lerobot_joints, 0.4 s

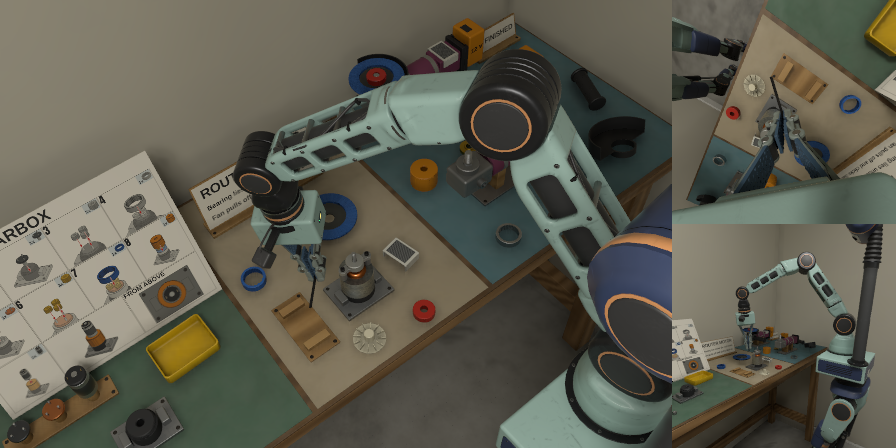R joints -11 33 23 93 -19 64 -95, 480 208 146, -5 -13 -99, 69 71 -13, 2. Torso joints 429. Base. Camera -111 485 1118, 53 -30 -80, -59 -80 -10
{"j1.pos": -11.1, "j2.pos": 33.0, "j3.pos": 22.8, "j4.pos": 92.9, "j5.pos": -18.8, "j6.pos": 64.0, "j7.pos": -95.4, "grip.pos": 2, "t1.pos": 428.6, "forward.pos": 0.0, "left.pos": 0.0, "turn_left.pos": 0.0}

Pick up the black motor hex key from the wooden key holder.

{"j1.pos": -9.3, "j2.pos": 24.9, "j3.pos": 19.7, "j4.pos": 103.8, "j5.pos": -14.4, "j6.pos": 53.5, "j7.pos": -79.4, "grip.pos": 0, "t1.pos": 428.6, "forward.pos": -0.1, "left.pos": -0.1, "turn_left.pos": 0.0}
